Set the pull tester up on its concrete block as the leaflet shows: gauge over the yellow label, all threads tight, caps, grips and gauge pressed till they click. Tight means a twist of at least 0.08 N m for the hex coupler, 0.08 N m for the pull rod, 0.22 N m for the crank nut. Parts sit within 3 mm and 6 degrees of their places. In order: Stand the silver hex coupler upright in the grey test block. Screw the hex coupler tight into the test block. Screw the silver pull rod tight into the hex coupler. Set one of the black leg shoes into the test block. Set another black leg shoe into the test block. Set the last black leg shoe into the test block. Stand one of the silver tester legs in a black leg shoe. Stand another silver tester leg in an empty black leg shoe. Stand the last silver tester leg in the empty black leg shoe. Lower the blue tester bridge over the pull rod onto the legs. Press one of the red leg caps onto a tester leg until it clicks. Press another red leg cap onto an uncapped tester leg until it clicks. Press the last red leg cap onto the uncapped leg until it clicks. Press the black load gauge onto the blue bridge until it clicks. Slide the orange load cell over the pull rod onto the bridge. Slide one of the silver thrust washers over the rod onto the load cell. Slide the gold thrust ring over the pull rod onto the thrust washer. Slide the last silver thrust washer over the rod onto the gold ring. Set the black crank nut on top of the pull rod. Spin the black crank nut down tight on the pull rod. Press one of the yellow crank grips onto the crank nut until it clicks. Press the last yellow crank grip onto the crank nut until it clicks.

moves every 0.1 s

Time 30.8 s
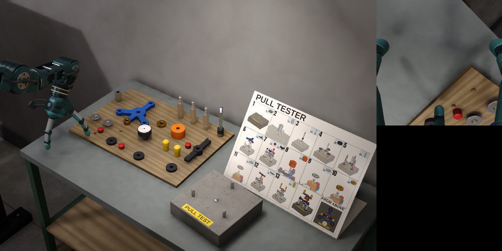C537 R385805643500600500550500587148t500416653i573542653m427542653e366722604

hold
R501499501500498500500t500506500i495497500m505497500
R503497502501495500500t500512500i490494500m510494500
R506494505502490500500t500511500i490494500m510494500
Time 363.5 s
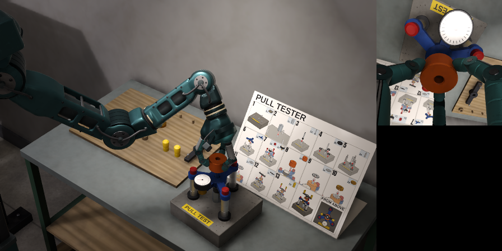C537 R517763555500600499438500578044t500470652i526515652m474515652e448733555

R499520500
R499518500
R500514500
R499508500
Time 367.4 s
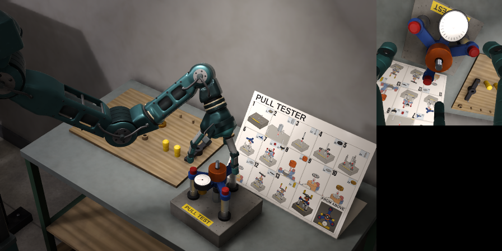C537 R517757555500600499438500578142t500422654i569540654m431540654e450732555

Rt500489497
hold
Rt500498500
Rt500501500
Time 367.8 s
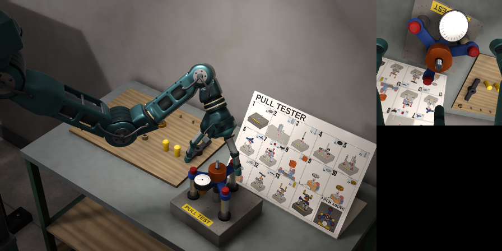C537 R517757555500600499438500578148t500414652i573542653m427542653e450732555

R499502505500498500500t500512500i495497500m505497500
R498504514500495500500t500513500i490494500m510494500
R495507526500491500500t500511500i490494500
R492511539500487500500t500507499i491495499m509495499
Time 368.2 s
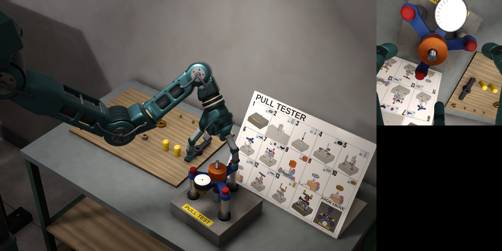C537 R516759562500600499431500572128t500428653i563536653m437537653e448733558

R488514549500483500500t500506500i491495500m509495500
R485516555500481500500t500505500i490494500m509495500
R482516555500481500500t500505500i490494500m510494500
R479516554501481500500t500506500i490494500m509495500
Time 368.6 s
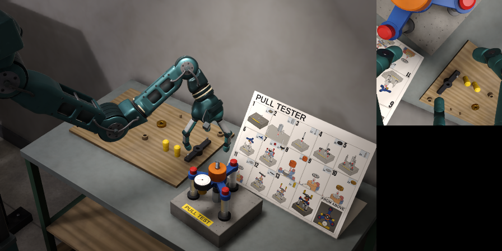C537 R509766585500600499414500551106t500435652i551530653m448530653e442736567

R477516553501481500500t500507500i490494500m510494500
R475516552501481500500t500508500i490494500m510494500
R472517551500480500500t500508500i490494497m510494499
R470517550500480500500t500509500i490494492m510494494
